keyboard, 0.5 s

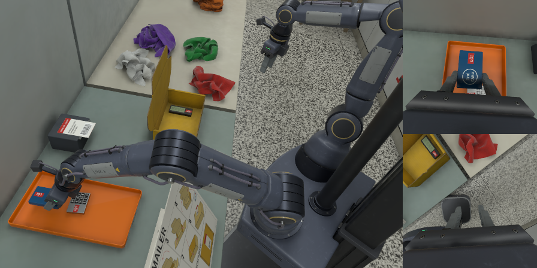R 325 671 993, -5 100 4, 63 0 78, 40. L -349 874 502, -50 86 8, 16 0 99, 57. Base. Camera 958, 8 73 68, 99 -11 0

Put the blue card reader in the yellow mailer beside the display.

L> d101 r10 w62 e3 x19
